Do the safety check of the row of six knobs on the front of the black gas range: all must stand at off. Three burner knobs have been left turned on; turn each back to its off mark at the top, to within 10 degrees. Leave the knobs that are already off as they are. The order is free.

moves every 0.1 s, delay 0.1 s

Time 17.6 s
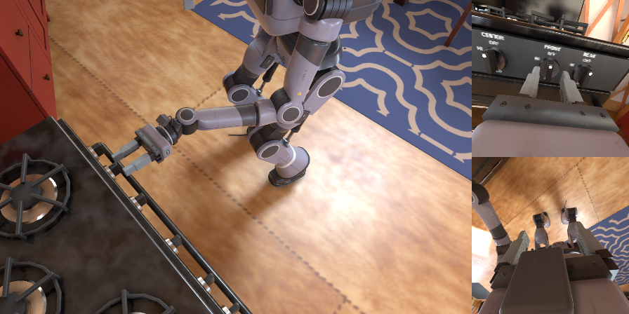C559 R462655471500600500465500594094e443605540 L426706365427501432432501573042e535706417

L531500527500500501540
L527500524500499500519e529506511
L519499518
L512500510
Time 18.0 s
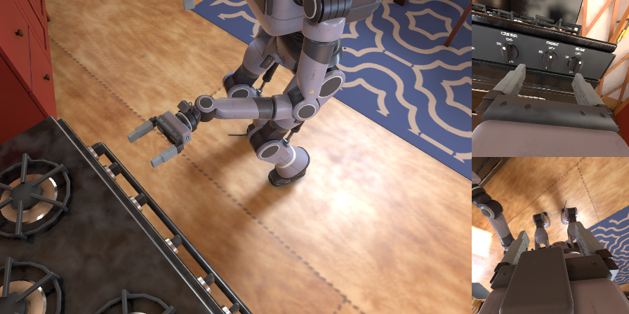C559 R462655471500600500465500594094e443605540 L438706376427501432432501573094e547709423

L505500504
hold
hold
L500500500
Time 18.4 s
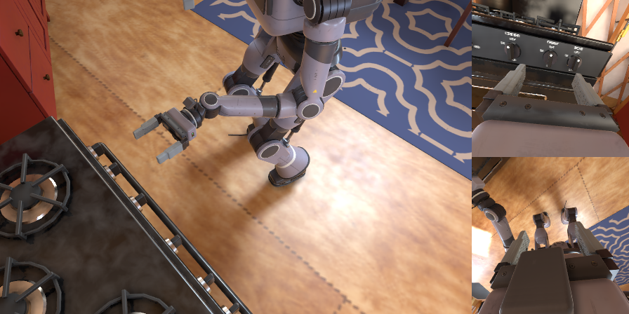C559 R462655471500600500465500594094e443605540 L440706378427501432432501573094e551710425

hold
hold
hold
hold
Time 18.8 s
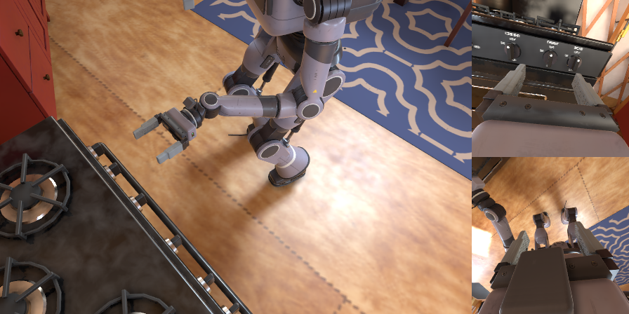C559 R462655471500600500465500594094e443605540 L440706378427501432432501573094e551710425

hold
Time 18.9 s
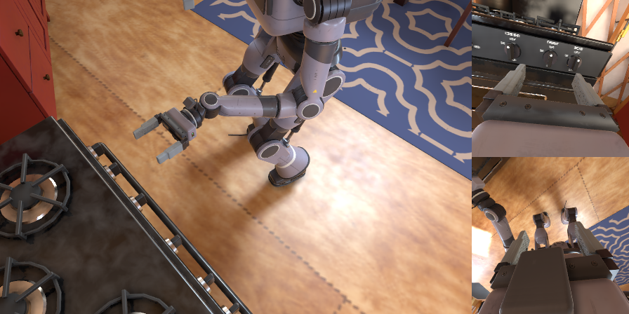C559 R462655471500600500465500594094e443605540 L440706378427501432432501573094e551710425

hold
hold
hold
hold
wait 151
done
